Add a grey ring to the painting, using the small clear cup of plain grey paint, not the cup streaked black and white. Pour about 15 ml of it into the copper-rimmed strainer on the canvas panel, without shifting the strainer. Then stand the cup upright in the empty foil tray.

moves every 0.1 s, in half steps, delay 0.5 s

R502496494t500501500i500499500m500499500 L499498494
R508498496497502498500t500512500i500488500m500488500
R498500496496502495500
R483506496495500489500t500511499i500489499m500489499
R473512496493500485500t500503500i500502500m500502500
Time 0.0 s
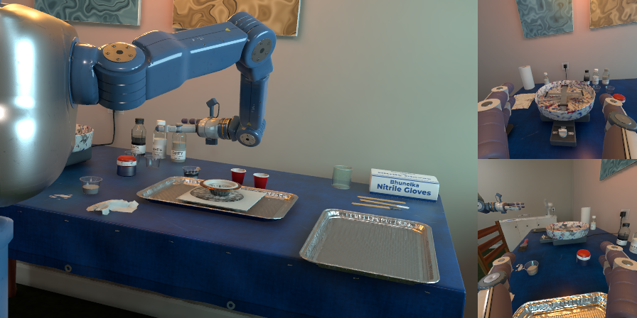C511 R456556617407508536536502593126t500425646i512574647m488574647e503492536 L317534606518506598597516481126t500575645i512426647m488426647e288461505

R462520495489500480500t500506502i500494501m500494501
R452526496485500475500t500499500i500497500m500497500
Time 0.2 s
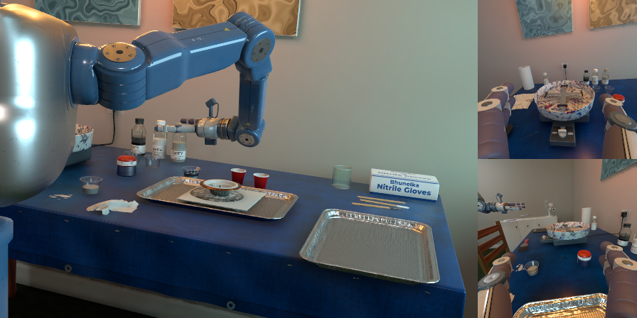C511 R457556617407509536537503593125t500428646i512570647m488570647e504492535 L317534606518507598597516481126t500575645i512426647m488426647e288461505

R443528495483502471500t500500499i500497499m500497499
R440528492483502469500t500501499i500499499m500499499
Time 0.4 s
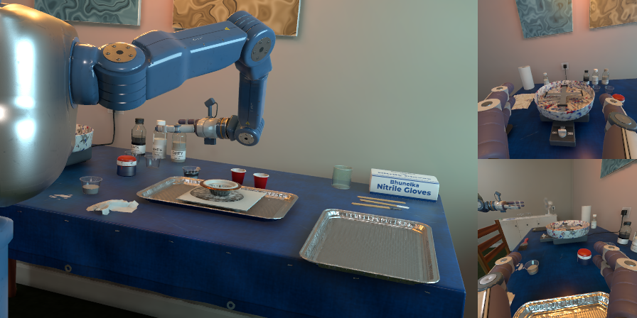C511 R455557617408512536537503593107t500437646i512561647m488561647e503491536 L317534606518507598597516481126t500575645i512426647m488426647e288461505

R440526488484502467500t500512501i500492501m500492501 L495498494
R438528484484502467500t500501500i500499500m500499500
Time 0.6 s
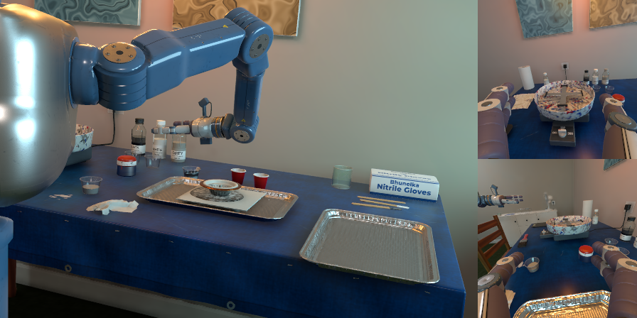C511 R450560618408520535536504593107t500438646i512563647m488563647e501489536 L317534606518507598597516481126t500575645i512426647m488426647e288461505

R439526480484502467500t500509501i500492501m500492501
R440524478484502467500t500496499i500504499m500504499
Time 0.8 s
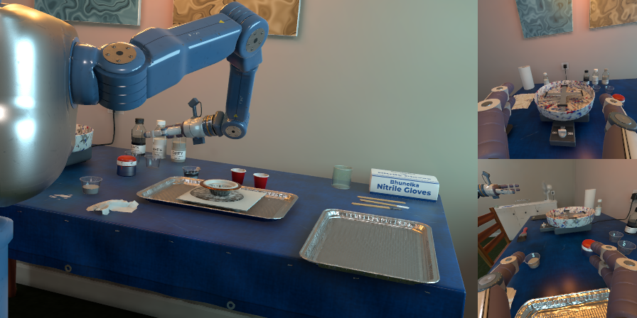C511 R444564618411531534537506593102t500439646i512558647m488558647e497485538 L317534606518507598597516481126t500575645i512426647m488426647e288461505

R442524475487502466500
R444524469487504466500i500505499m500505499
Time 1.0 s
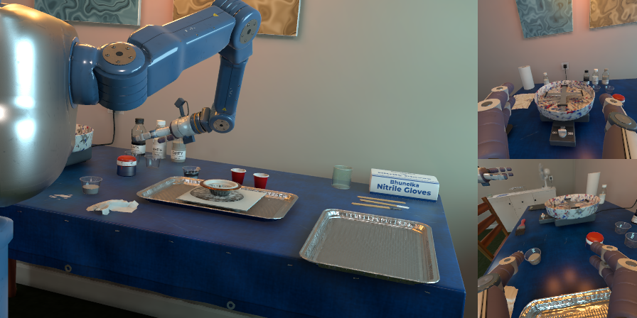C511 R437567617416543532538507592098t500442646i512557647m488557647e492481540 L317534606518507598597516481126t500575645i512426647m488426647e288461505

R448524466487504466500
R452526464488504468500t500499500
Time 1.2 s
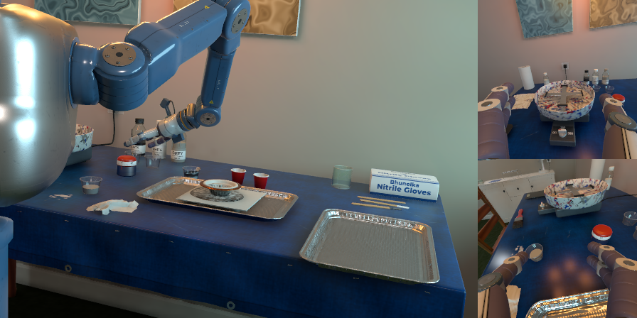C511 R430571615422555529540508592093t500444646i512555647m488555647e485476542 L317534606518507598597516481126t500575645i512426647m488426647e288461505

R455524467490506469500
R463522469493506471500
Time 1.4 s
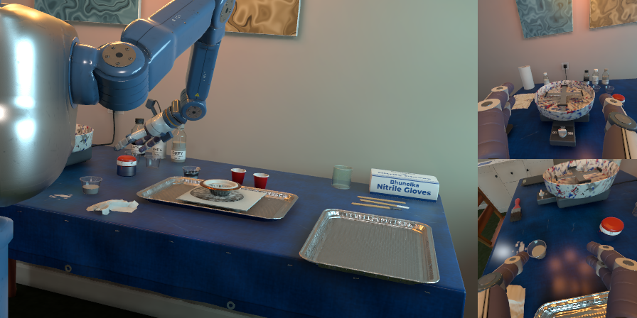C511 R424574613430566526541508591095t500443646i512556647m488556647e476471543 L317534606518507598597516481126t500575645i512426647m488426647e288461505

R469520474494504477500
R473518479495504482500
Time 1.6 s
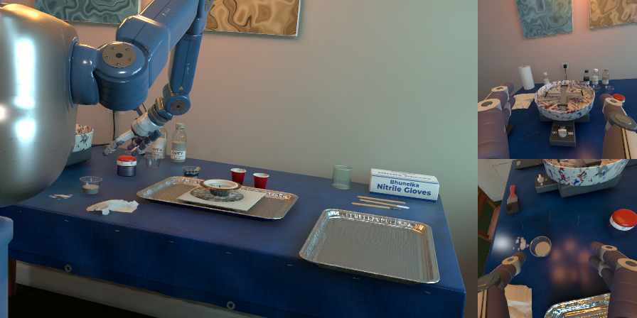C511 R419577609439575524544507590099t500442646i512558646m488558646e465466544 L317534606518507598597516481126t500575645i512426647m488426647e288461505

R480514484497502486500
R485510487500500493500
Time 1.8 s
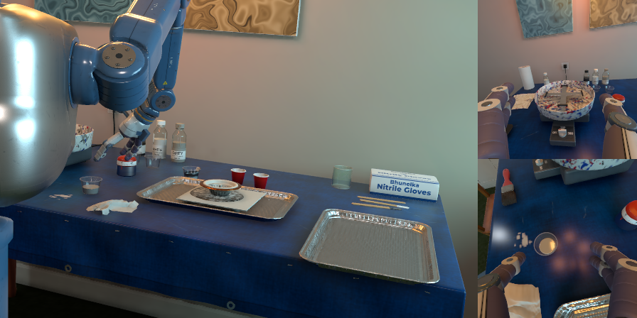C511 R414580606449583522546505589099t500441646i512558646m488558646e453463544 L317534606518507598597516481126t500575645i512426647m488426647e288461505

R491504492499500497500
R497502493
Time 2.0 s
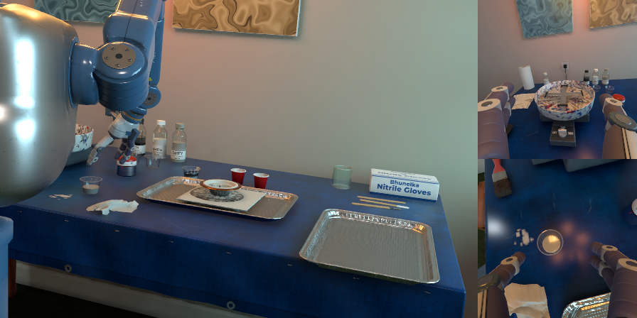C511 R411582604457588521548502588100t500441646i512558646m488558646e443462543 L317534606518507598597516481126t500575645i512426647m488426647e288461505

hold
hold
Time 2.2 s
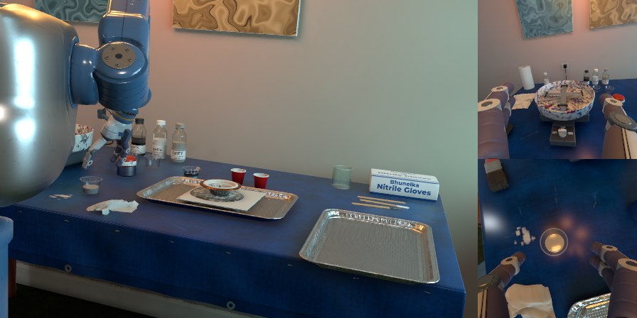C511 R409584602463591520549501587100t500441646i512558646m488558646e436462542 L317534606518507598597516481126t500575645i512426647m488426647e288461505

hold
hold
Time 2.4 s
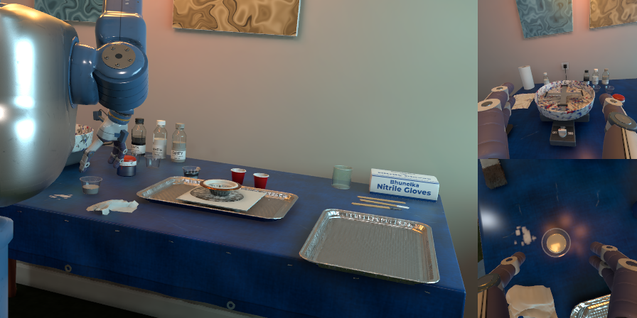C511 R408585602464591520549500587100t500441646i512558646m488558646e434462542 L317534606518507598597516481126t500575645i512426647m488426647e288461505

R497498493
R498498492
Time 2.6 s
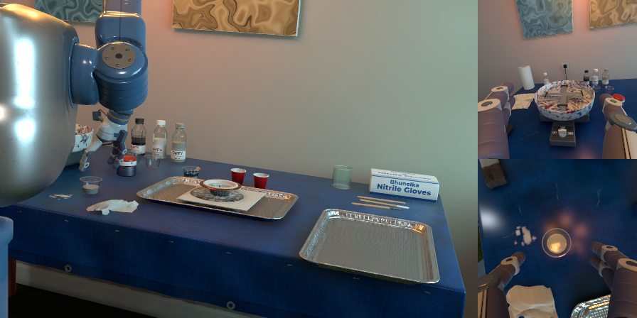C511 R408585602464591520549500587100t500441646i512558646m488558646e434462542 L317534606518507598597516481126t500575645i512426647m488426647e288461505

R498498492
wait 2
Rt500502500i500498500m500498500
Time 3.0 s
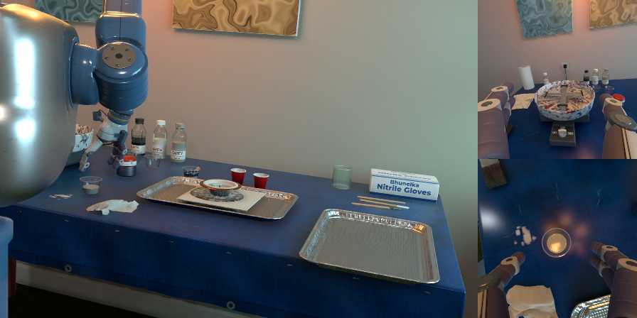C511 R408585602464591520549500587100t500441646i512558646m488558646e434462542 L317534606518507598597516481126t500575645i512426647m488426647e288461505

R496508495t500513500i500487500m500487500
R492518497t500512500
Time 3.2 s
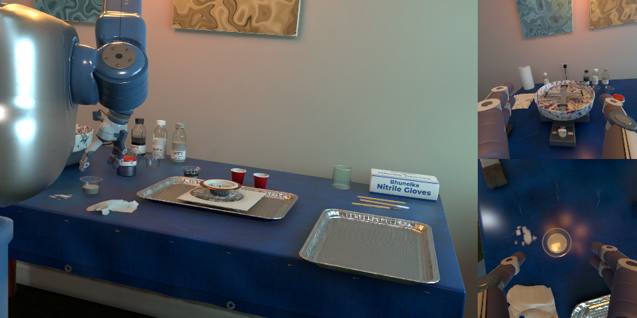C511 R408585602464591520549500587100t500441646i512558646m488558646e434462542 L317534606518507598597516481126t500575645i512426647m488426647e288461505

R486532500i500487500m500487500
R483540500t500504499i500488500m500488500
R484542501t500503500i500488500m500488500
R486536500t500505500i500488500m500488500
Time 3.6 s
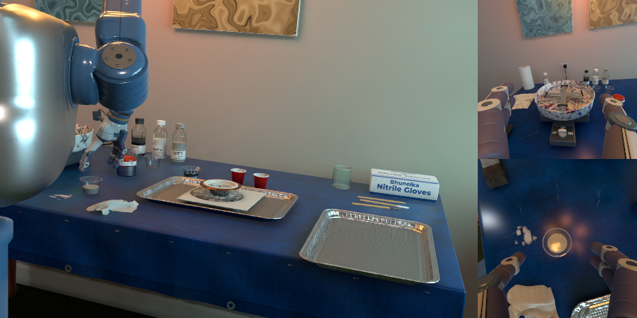C511 R408585602464591520549500587098t500442646i512557646m488557646e434462542 L317534606518507598597516481126t500575645i512426647m488426647e288461505

R487530498t500508500i500488500m500488500
R489522498t500509500i500495500m500495500
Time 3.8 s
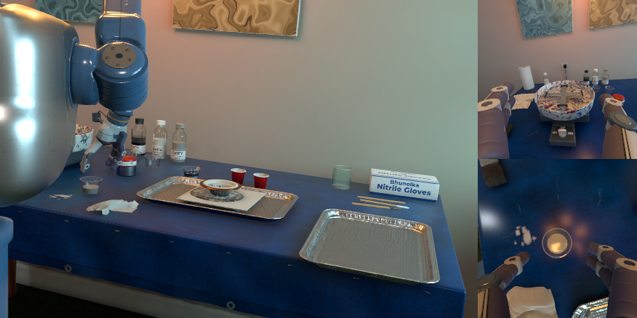C511 R407587602464591520549500587079t500451646i512547646m488547646e432465544 L317534606518507598597516481126t500575645i512426647m488426647e288461505

R493514495t500512500i500495500m500495500
R496508492t500512500
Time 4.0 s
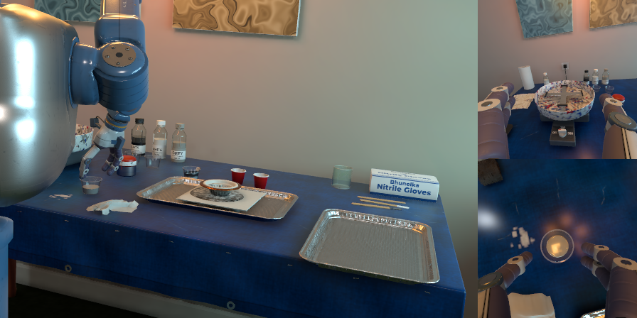C511 R405592603464591520549501587070t500453645i512541646m488541646e430469546 L317534606518507598597516481126t500575645i512426647m488426647e288461505

R497504493t500501500
Rt500501499i500494499m500496499
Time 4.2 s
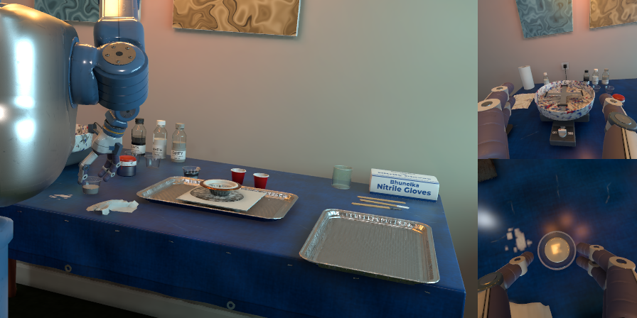C511 R404596604464591520549501587061t500456646i512534646m488534646e429472548 L317534606518507598597516481126t500575645i512426647m488426647e288461505

Ri500493499
R498502492t500505499i500492499m500494499
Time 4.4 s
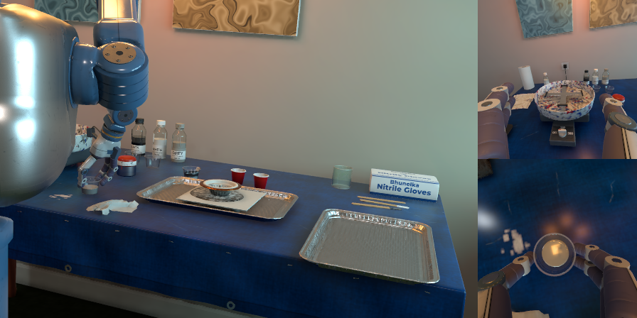C511 R403598605464591520549500587051t500462646i512530647m488530647e428473549 L317534606518507598597516481126t500575645i512426647m488426647e288461505

Rm500496500
Ri500494499
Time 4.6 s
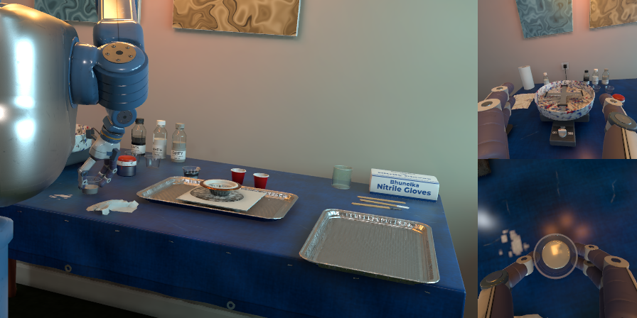C511 R403598605464591520549500587046t500466646i512530647m488528647e428473549 L317534606518507598597516481126t500575645i512426647m488426647e288461505

Rt500506499
hold
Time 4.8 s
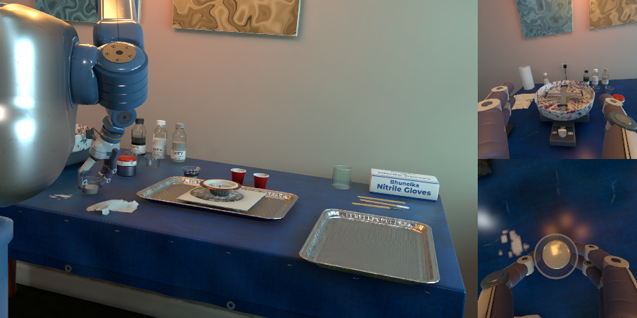C511 R403598605464591520549500587047t500464645i512529647m488527646e428473549 L317534606518507598597516481126t500575645i512426647m488426647e288461505

hold
R498494492
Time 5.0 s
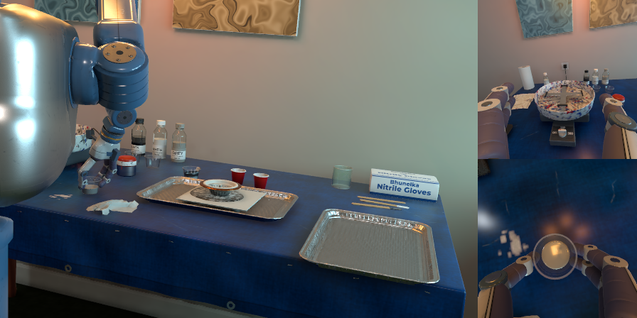C511 R403598605464591520549500587045t500464645i512528647m488525646e428473549 L317534606518507598597516481126t500575645i512426647m488426647e288461505

R500484493
R503470492502502501500
R506456492502504501500
R513444492502512501500
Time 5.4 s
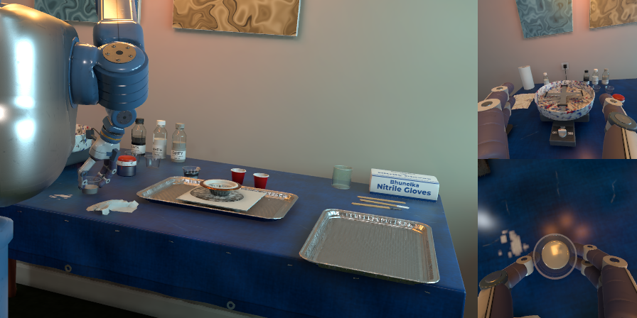C511 R403598605464591520549500587045t500465645i512528646m488525646e428473549 L317534606518507598597516481126t500575645i512426647m488426647e288461505

R523440491502520501500
R529448493502526501500
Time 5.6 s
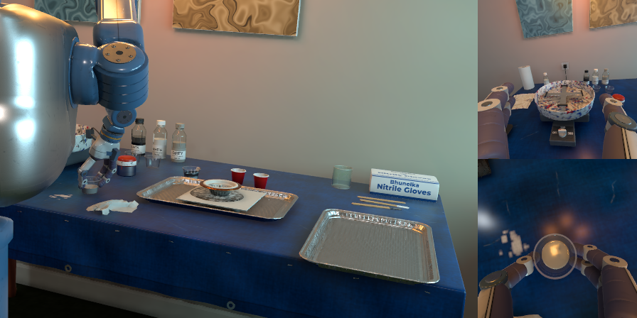C511 R403597605464591520549500587045t500465645i512528647m488525647e428472548 L317534606518507598597516481126t500575645i512426647m488426647e288461505

R533460494502532501500
R535474492502534501500
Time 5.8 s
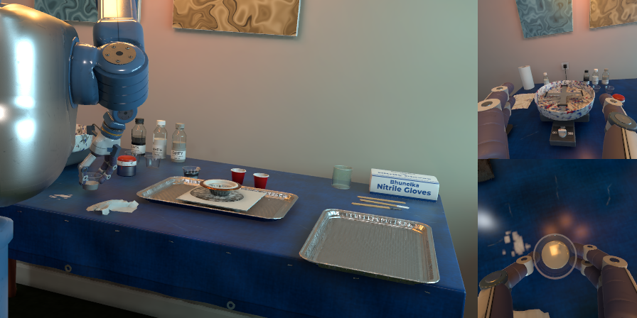C511 R404593605464591521551500586045t500465645i512528647m488525647e429469546 L317534606518507598597516481126t500575645i512426647m488426647e288461505

R535480492502536501500
R533484491502536501500
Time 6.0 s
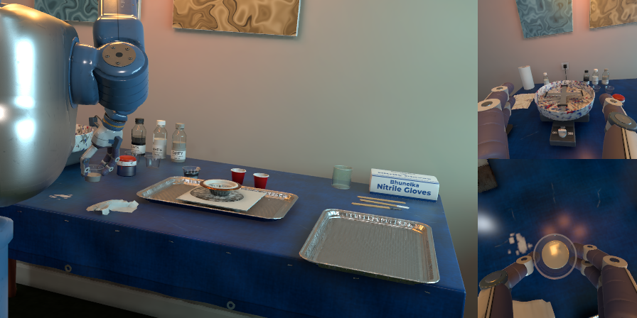C511 R406586605466591524557500582045t500465645i512528647m488525647e430464542 L317534606518507598597516481126t500575645i512426647m488426647e288461505

R536488491500534500500
R537494489500532500500
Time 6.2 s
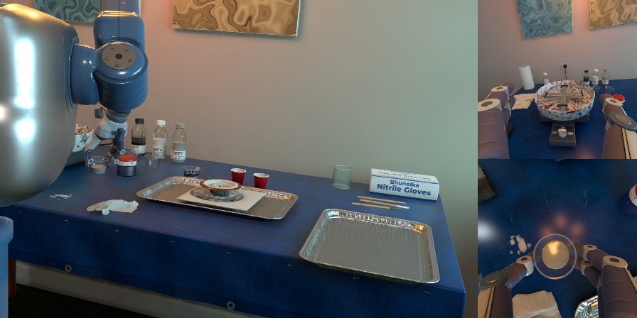C511 R410582605468591528566500575045t500465645i512528647m488525647e433460539 L317534606518507598597516481126t500575645i512426647m488426647e288461505

R538498487501534498500
R539500486501534498500
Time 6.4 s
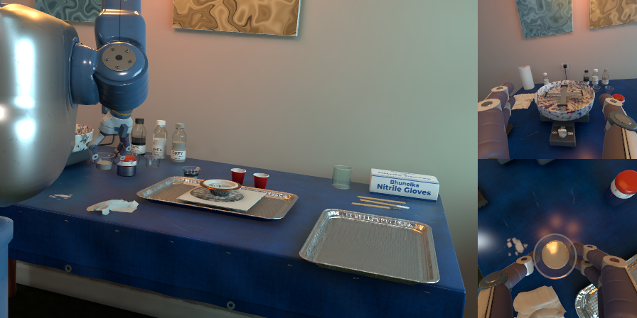C511 R414579605472590532575500566045t500465645i512528647m488525647e435457537 L317534606518507598597516481126t500575645i512426647m488426647e288461505

R539502486503534499500
R539504486503532499500
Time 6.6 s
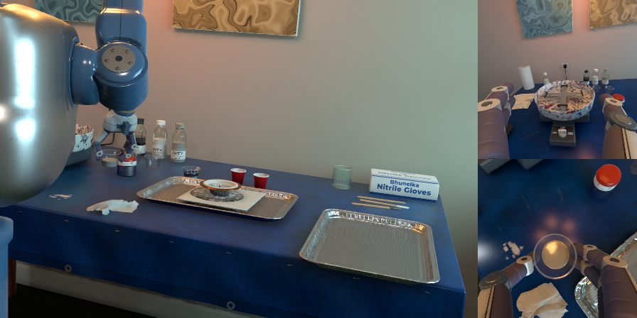C511 R418577605476590536583500555045t500465645i512528647m488525647e437456536 L317534606518507598597516481126t500575645i512426647m488426647e288461505

R542506485503532499500
R546508486504534501500
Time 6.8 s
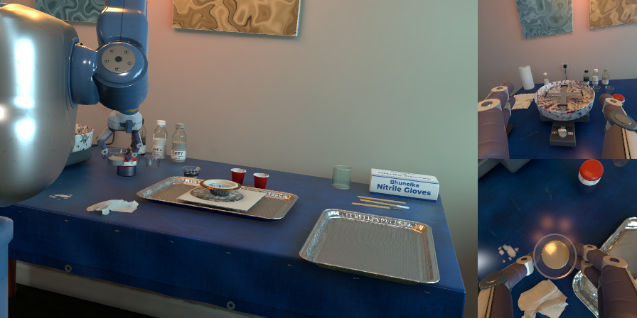C511 R423576606481590538590500545045t500465645i512528647m488525647e439454535 L317534606518507598597516481126t500575645i512426647m488426647e288461505

R547508489504534501500
R547506491506534502500
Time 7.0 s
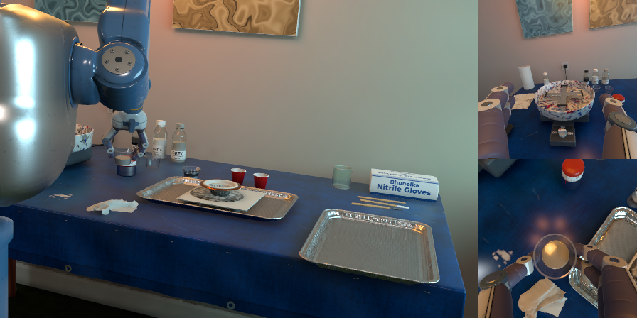C511 R427575606486590541594500533045t500465645i512528647m488525647e442453534 L317534606518507598597516481126t500575645i512426647m488426647e288461505

R547506491509534501500
R551506494509536501500
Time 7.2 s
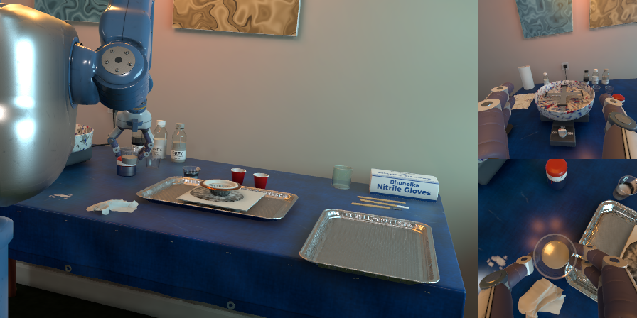C511 R432575606491590543598500522045t500465645i512528647m488525647e445453533 L317534606518507598597516481126t500575645i512426647m488426647e288461505

R551504496509536501500
R553504498510536500500
